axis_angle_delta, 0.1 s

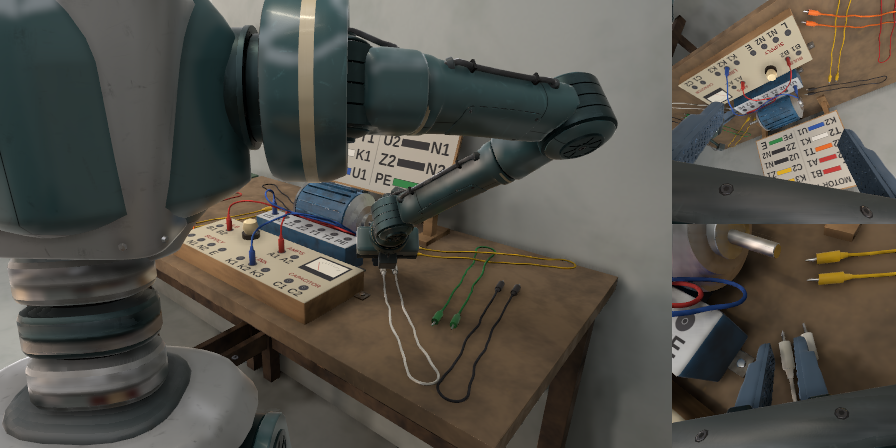R 444 -317 32, 71 0 -71, 0 -100 0, 20. L 421 182 401, 32 -42 -85, 95 19 26, 110. Base. Camera -429 -255 456, 93 4 -37, 4 -100 0

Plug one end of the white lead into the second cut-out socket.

right position: 0.1 0.0 -1.3; rotation: 0.08 -0.63 -0.77 0.1
left position: 0.0 0.0 0.0
base: 0.0 0.0 0.0
